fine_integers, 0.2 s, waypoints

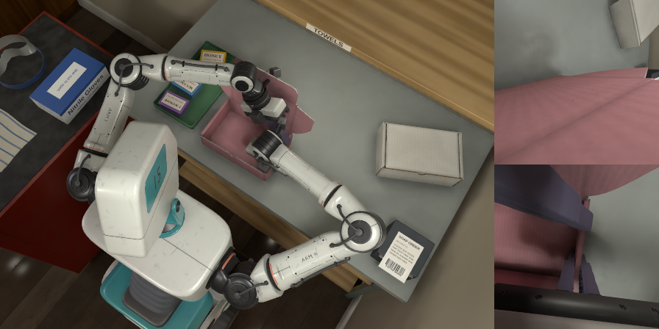R 398 -117 21, 21 0 -98, -1 -100 0, 9. L 465 -114 85, 0 -54 -84, 0 -84 54, 0. Base. Camera -35 -298 1204, 31 20 -93, 53 -85 0
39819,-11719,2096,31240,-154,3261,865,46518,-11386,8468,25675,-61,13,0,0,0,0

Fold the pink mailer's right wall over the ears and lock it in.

39820,-11725,1388,31282,-158,3263,609,46553,-11258,6210,25826,-64,-12,273,-6,-9,-4
